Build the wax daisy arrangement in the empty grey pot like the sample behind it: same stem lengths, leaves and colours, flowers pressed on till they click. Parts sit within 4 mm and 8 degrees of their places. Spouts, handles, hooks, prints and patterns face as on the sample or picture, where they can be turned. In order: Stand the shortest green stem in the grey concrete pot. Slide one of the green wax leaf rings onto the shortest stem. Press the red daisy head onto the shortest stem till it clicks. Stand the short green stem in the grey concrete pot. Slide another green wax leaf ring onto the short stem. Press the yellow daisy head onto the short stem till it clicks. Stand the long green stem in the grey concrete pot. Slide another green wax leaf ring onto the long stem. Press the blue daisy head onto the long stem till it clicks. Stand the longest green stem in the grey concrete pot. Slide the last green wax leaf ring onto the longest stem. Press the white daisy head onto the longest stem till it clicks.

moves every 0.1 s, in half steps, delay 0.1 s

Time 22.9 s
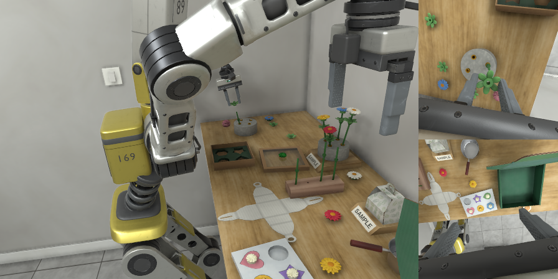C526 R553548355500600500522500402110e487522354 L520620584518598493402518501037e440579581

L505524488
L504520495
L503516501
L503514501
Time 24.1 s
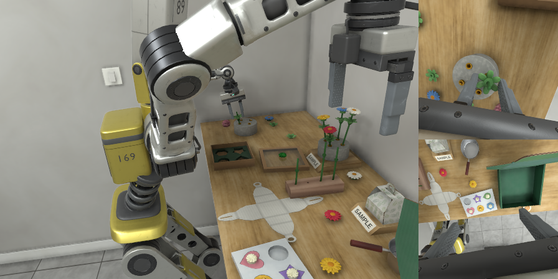C526 R553548355500600500522500402110e487522354 L523636583518598493402518501037e442580581

hold
hold
hold
L501506502500500500512
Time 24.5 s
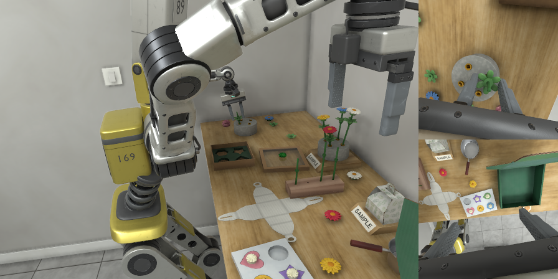C526 R553548355500600500522500402110e487522354 L524636583518598493402518501037e442580581

hold
L500502500
hold
L497488499
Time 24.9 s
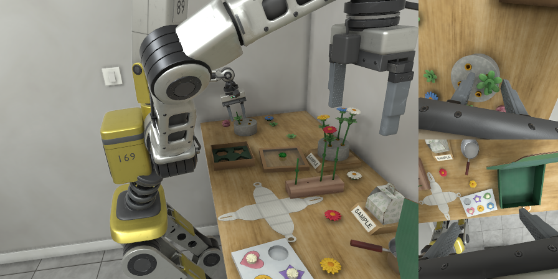C526 R553548355500600500522500402110e487522354 L524637583518598493402518501049e442580581

L495474498
L491450491
L486424482498498501500
L485426458496496500511
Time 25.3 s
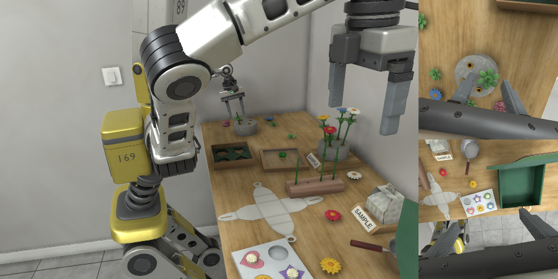C526 R553548355500600500522500402110e487522354 L522626581518598493402518500049e440580581

L487450423496494500500
L492470401494494501500
L492478394491492500500
L496482392491492500500
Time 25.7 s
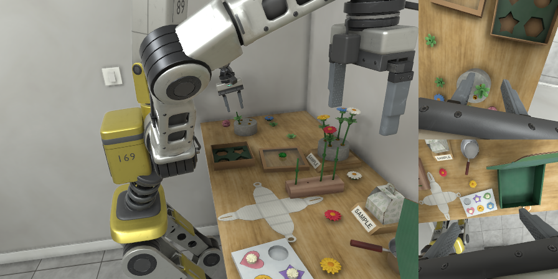C526 R553548355500600500522500402110e487522354 L520618562519598490402518494060e440579581

L502484391491492500500
L509486392491492500500e540474500
L517490392489492501500
L525492395489492501500
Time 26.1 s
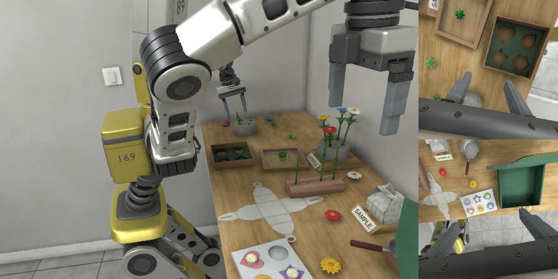C526 R553548355500600500522500402110e487522354 L521615538520597485402518487060e449574581

L532498396489492501500
L536500396491492500500
L536500396491492500500e589462477
L537498398491492500500e590464469
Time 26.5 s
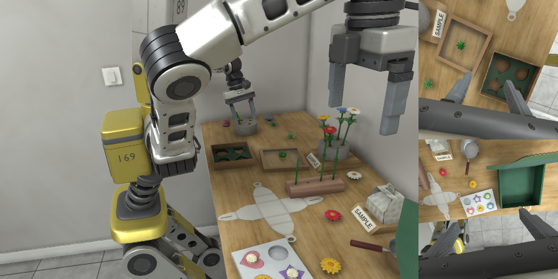C526 R553548355500600500522500402110e487522354 L529615515520596480403516480060e467566578

L537498398491492500500e592466460
L537500398491492500500e589470454
L537500398491492500500e585474447
L540500398490492498500e582478440
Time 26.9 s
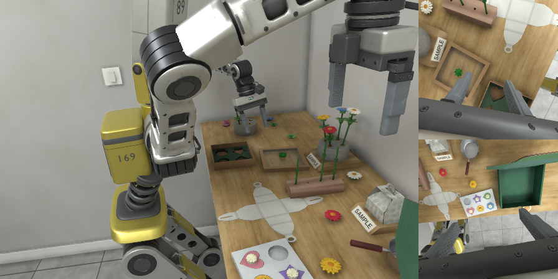C526 R553548355500600500522500402110e487522354 L537614493520595475404513474060e487559568

L540498398490492498500e577482436
L539498397491492500500e573486431
L539500397491492500500e569490424
L540502398491492500500e562496423
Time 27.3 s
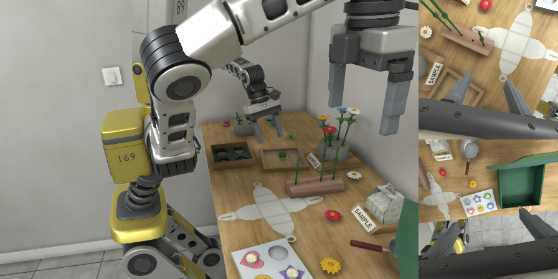C526 R553548355500600500522500402110e487522354 L545614470521593470406511467060e504556552

L542506402491492500500e556502422
L545516405488490499500e550512422
L552528408488490499500e547524424
L554542418491492500500e543534426
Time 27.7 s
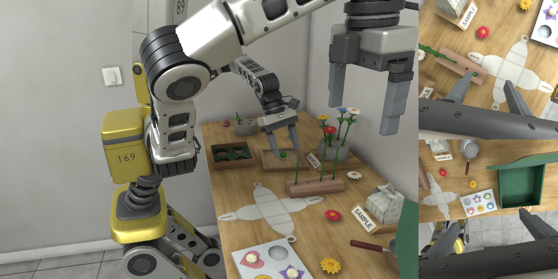C526 R553548355500600500522500402110e487522354 L554618449523591465409508460060e515558535

L557554428491492500500e537544432
L561562435491492500500e531548433
L562568441491492500500
L561568444491492500500
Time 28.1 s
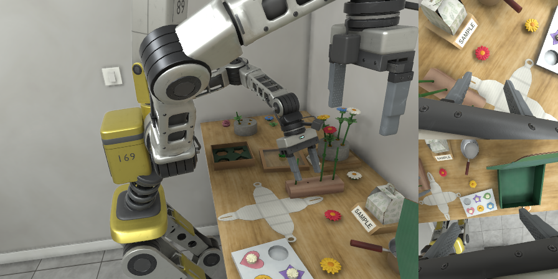C526 R553548355500600500522500402110e487522354 L567631434524589460411504455060e523569519

L559568445492492502500
L552558453494494501500
L537542467495496498500
L523522484
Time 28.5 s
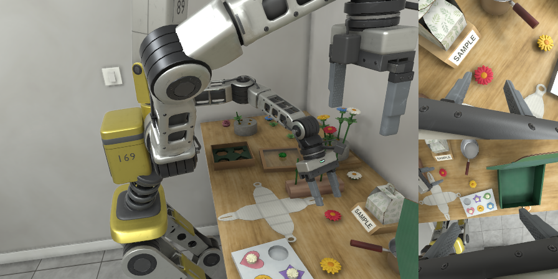C526 R553548355500600500522500402110e487522354 L577643423524587457413500451060e525581506

L512510496499498498500
hold
L502500504500500500500
hold
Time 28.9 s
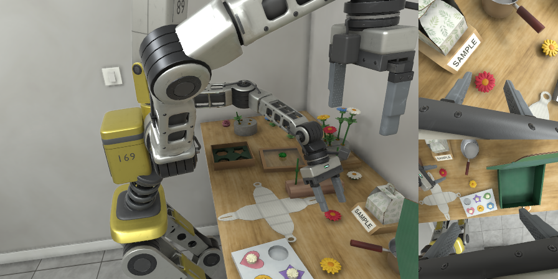C526 R553548355500600500522500402110e487522354 L578644423525587457413500450060e524582505

hold
L502510499
L502522499
L501536502
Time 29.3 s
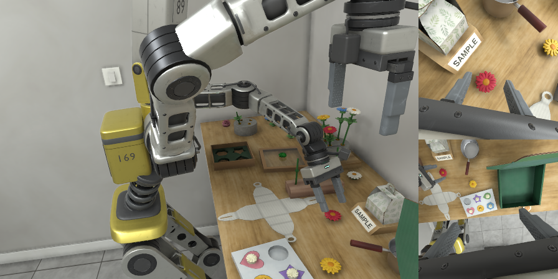C526 R553548355500600500522500402110e487522354 L578646423525587457413500450060e524583504

L501542502
L501538502
L501526502
L501514502
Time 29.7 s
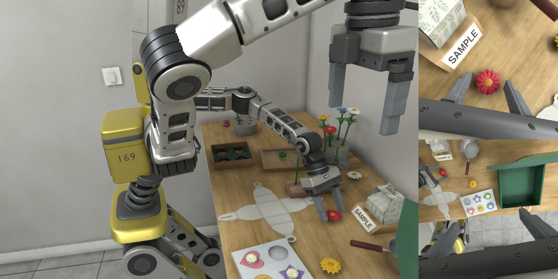C526 R553548355500600500522500402110e487522354 L578654423525587457413500450060e524588503

hold
L500500500
L500500500500500500482
hold
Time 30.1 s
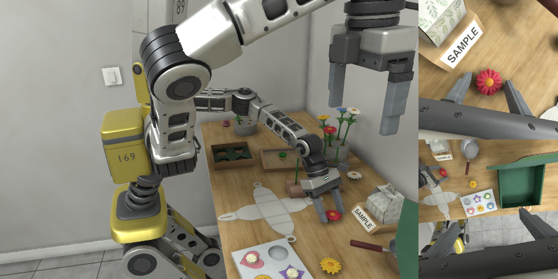C526 R553548355500600500522500402110e487522354 L578655423525587457413500450051e524588503

L500500500
hold
L500496500
L498482501
L496462505
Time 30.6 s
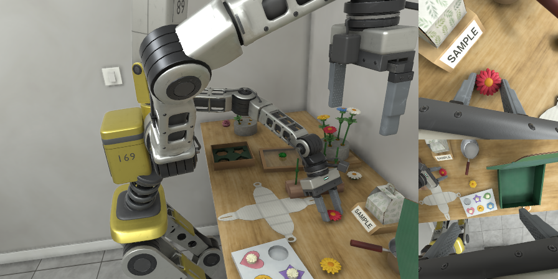C526 R553548355500600500522500402110e487522354 L578654423525587457413500450044e524587504

L483438520502506499500
L469420536504510498500
L459416551504514500500
L451418557504516500500
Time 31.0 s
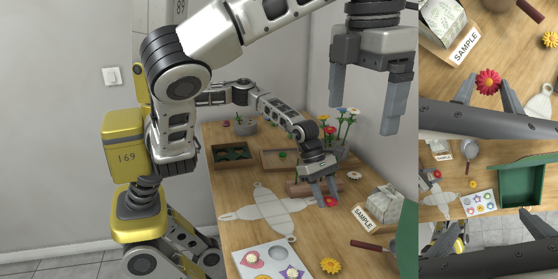C526 R553548355500600500522500402110e487522354 L574640429524587457411502454044e524576515

L450422560506516499500
L450422560506518499500
L449422562506518499500
L448426565504518500500e464452570
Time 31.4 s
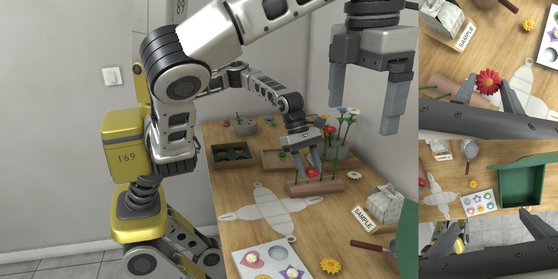C526 R553548355500600500522500402110e487522354 L563622441519589458406504466044e519566531

L449436576504518500500e460466575
L452450586504518500500e455482579
L456466594504518498500
L459480600504520500500
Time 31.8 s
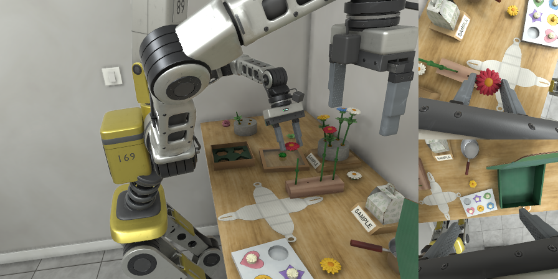C526 R553548355500600500522500402110e487522354 L552610458515590458403507479044e509560548

L462490605504520500500
L465498608504518500500
L465502608503516501500
L465504608503518501500e426520563
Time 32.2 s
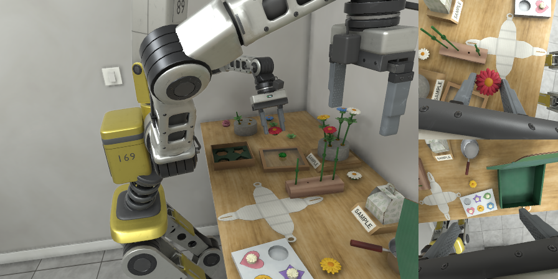C526 R553548355500600500522500402110e487522354 L544608481511591459401508492044e495565564

L468502609504518498500e423516555
L467500607504518498500
L467500607504518500500
L467502607504518500500
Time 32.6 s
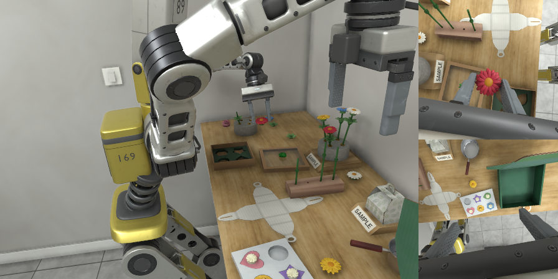C526 R553548355500600500522500402110e487522354 L537608504507591460401510505044e478569575

L465502608503516501500
L465502608503516501500
L468502609504518500500
L470502608504518498500
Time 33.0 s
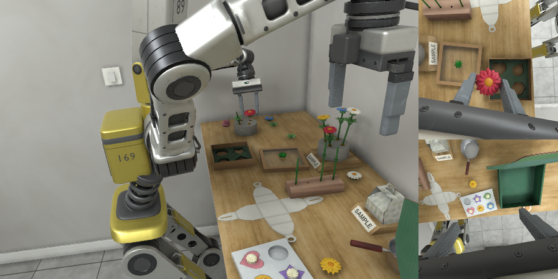C526 R553548355500600500522500402110e487522354 L529608528502592461402510518044e463574580

L473502609504516498500
L477506609504516500500
L484510609503518501500
L493514609502518499500e493496499
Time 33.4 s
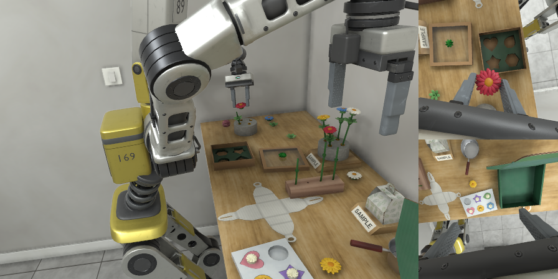C526 R553548355500600500522500402110e487522354 L524609551498593463405510531044e455576581

L500518610502518499500
L507518609504518498500
L512522606504516500500
L514522601504516500500
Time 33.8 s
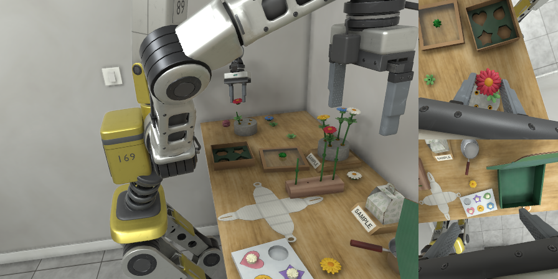C526 R553548355500600500522500402110e487522354 L523612575494593464410511543044e459576581

L512518579503512501500
L507512553502508499500
L505506527
hold
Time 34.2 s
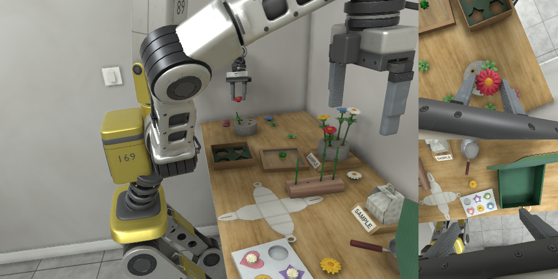C526 R553548355500600500522500402110e487522354 L525616590492594466414511550044e465575580

hold
hold
L496504493501500502500
L491512482
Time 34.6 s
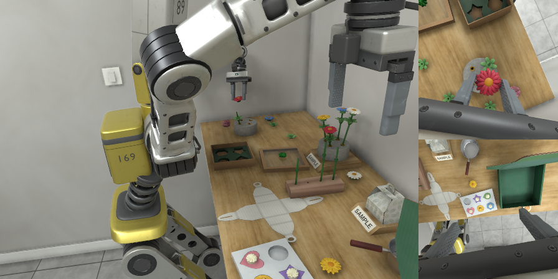C526 R553548355500600500522500402110e487522354 L525616590492594466414511550044e465575580

L485522472499500503500
L483526464
L485524467498500501500
L490522476498500501500
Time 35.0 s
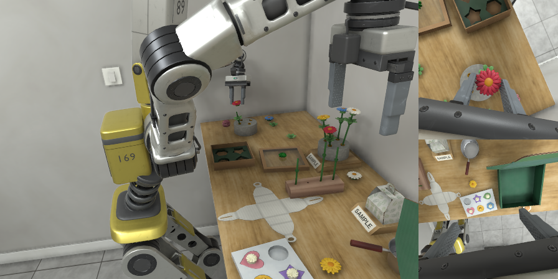C526 R553548355500600500522500402110e487522354 L522621584490594466414509551044e459578581

L495518487
L500516496
L501514502
L502512504
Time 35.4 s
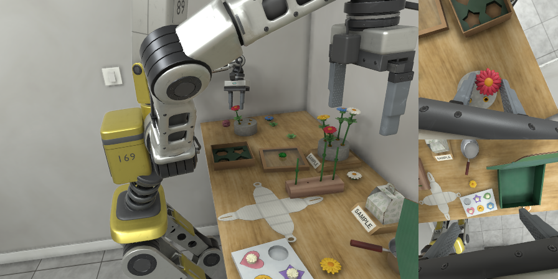C526 R553548355500600500522500402110e487522354 L521624581490593465414509550045e458578581

L503512501
L503512501
L503510501
L501510502
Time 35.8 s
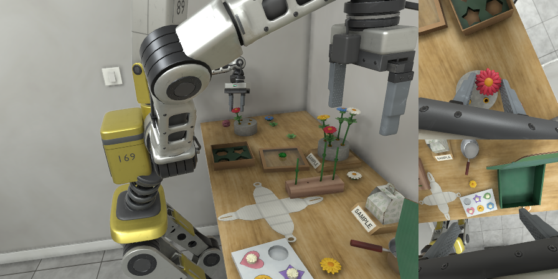C526 R553548355500600500522500402110e487522354 L522627582490593465414509550045e458579581

hold
L500504500
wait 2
L500504500500500500511
hold
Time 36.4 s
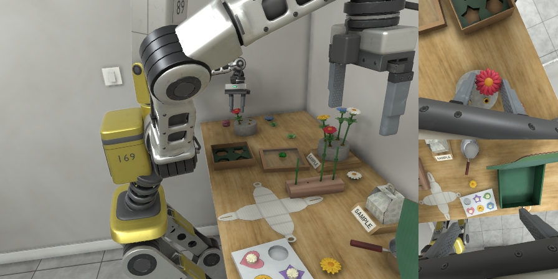C526 R553548355500600500522500402110e487522354 L522628582490593465414509550045e458579581

hold
hold
L499494498
L496484497
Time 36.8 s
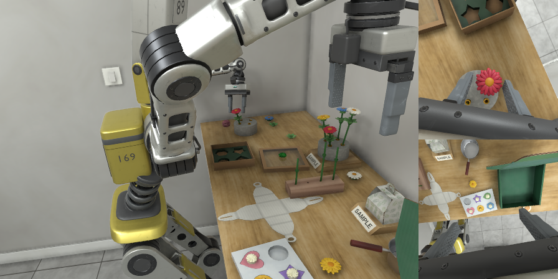C526 R553548355500600500522500402110e487522354 L522628582490593465414509550056e458579581

L493476495
L492474493
L495482496
L499492498
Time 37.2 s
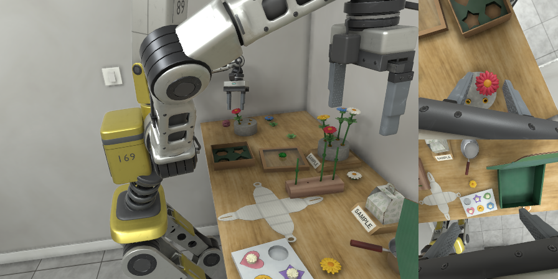C526 R553548355500600500522500402110e487522354 L520623581490593465414509550056e457578581

hold
hold
L500500500500500500460
L500500500500500500460
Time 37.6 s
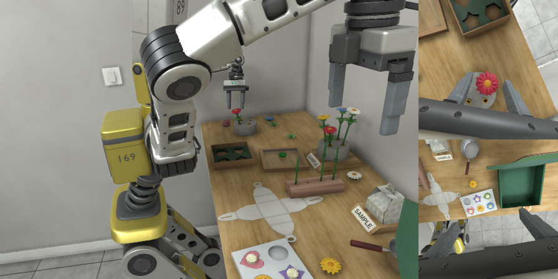C526 R553548355500600500522500402110e487522354 L520623581490593465414509550038e457578581

L500500500500500500462
hold
hold
hold
L500504500
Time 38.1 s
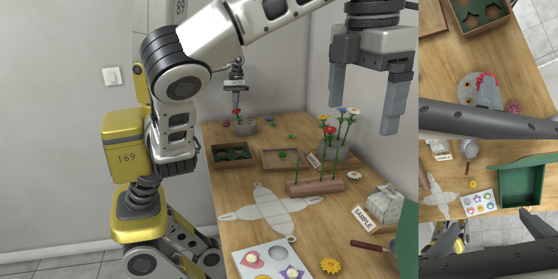C526 R553548355500600500522500402110e487522354 L520623581490593465414509550000e457578581

L500510500
L500516500
L501518497
L501526497
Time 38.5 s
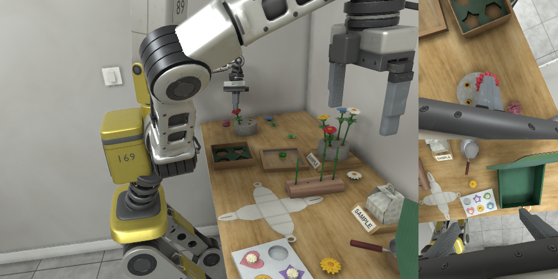C526 R553548355500600500522500402110e487522354 L521624580490593465414510551000e457579581

L500532500
L498534501
hold
L499534503
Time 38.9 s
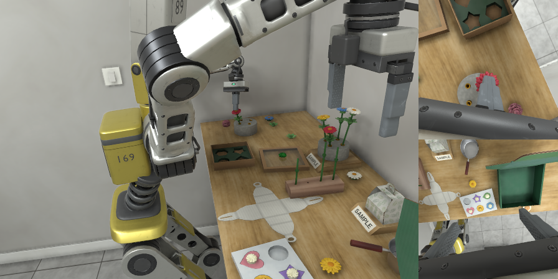C526 R553549354500600500522500402110e487522354 L521624580491593465414511551000e456579581

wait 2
L498516501
L497498495500500504528
L505478470503500501500
L513462442504500500500
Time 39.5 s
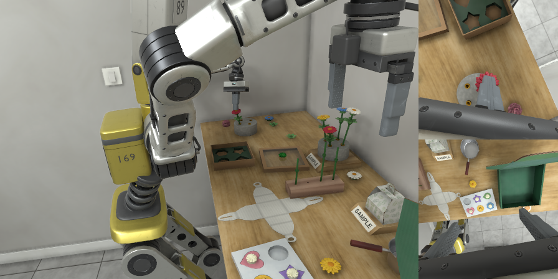C526 R554548355500600500522500402110e487523355 L521623579489593465414509550026e456579581

L522470417506500499500e514482497
L531490403508500498500
L535498399508500498500
L535500397508498498500
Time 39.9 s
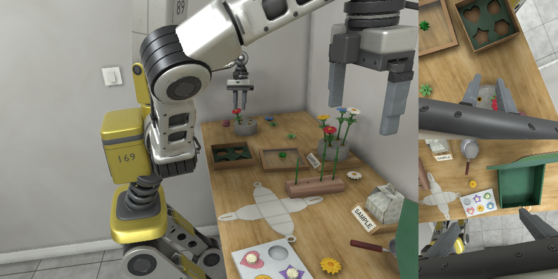C526 R553548355500600500522500402110e487522355 L526618560491595471414507551028e461576581

L533500398508498498500
L534500399508500498500
L534502399508500498500
L535502399508500498500e569480473
